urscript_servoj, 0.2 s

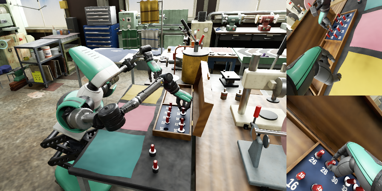R joints 137 27 -89 78 78 -78 47, 708 -65 57, 2 0 -100, 99 10 2, 3, tips 16 33 124, 16 57 126, 7 45 63, -10 43 56, -22 42 51. L joints 137 64 -70 112 108 -84 11, 513 172 112, -1 -1 -100, -72 70 0, 25, tips 15 -19 125, 15 -75 125, 7 -44 74, -10 -40 66, -21 -39 59. Torso joints 39. Base. Camera 643 -932 606, -16 87 -47, 99 16 -3
servoj([2.3924, 0.4722, -1.5482, 1.3647, 1.3687, -1.3590, 0.8223]) # right
rq_move(248) # right
set_thumb([0.016, 0.033, 0.124]) # right
set_index([0.016, 0.057, 0.126]) # right
set_middle([0.007, 0.045, 0.063]) # right
set_ring([-0.010, 0.043, 0.056]) # right
set_little([-0.022, 0.042, 0.051]) # right
servoj([2.3885, 1.1174, -1.2298, 1.9499, 1.8923, -1.4691, 0.1867]) # left
rq_move(189) # left
set_thumb([0.015, -0.019, 0.125]) # left
set_index([0.015, -0.075, 0.125]) # left
set_middle([0.007, -0.044, 0.074]) # left
set_ring([-0.010, -0.040, 0.066]) # left
set_little([-0.021, -0.039, 0.059]) # left
set_torso([0.039])
set_base([0.000, 0.000, 0.0000])

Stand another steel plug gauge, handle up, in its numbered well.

rq_move(239) # right
set_thumb([0.016, 0.030, 0.124]) # right
set_index([0.017, 0.060, 0.126]) # right
set_ring([-0.011, 0.043, 0.056]) # right
rq_move(188) # left
set_index([0.015, -0.074, 0.125]) # left
set_ring([-0.010, -0.040, 0.065]) # left
set_base([0.000, 0.000, -0.0001])
